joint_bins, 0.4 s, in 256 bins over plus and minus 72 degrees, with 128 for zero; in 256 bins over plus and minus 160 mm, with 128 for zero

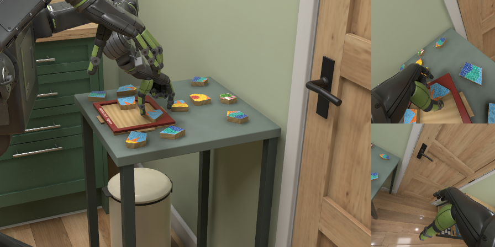R joints 6 105 42 115 -74 94 -146, 335 -361 300, 0 0 -100, 100 0 0, 96, tips 15 -12 123, 21 106 124, 4 106 125, -13 107 122, -28 104 102. L joints 101 23 -100 122 63 -101 121, 422 63 40, 2 1 -100, -92 -40 -2, 45, tips 15 -5 124, 15 -86 125, 7 -43 71, -10 -41 62, -22 -41 56. Torso joints 310. Base. Camera 334 -1351 635, 11 90 -41, 99 -11 2

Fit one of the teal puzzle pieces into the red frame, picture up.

128 128 128 128 128 128 128 255 128 128 128 128 128 128 128 128 128 128 128 128 128 128 128 131 124 129 98 132 134 112 117 128 127 128 128 128 128 128 128 129 128 128 130 128 128 129 128 128 128 128
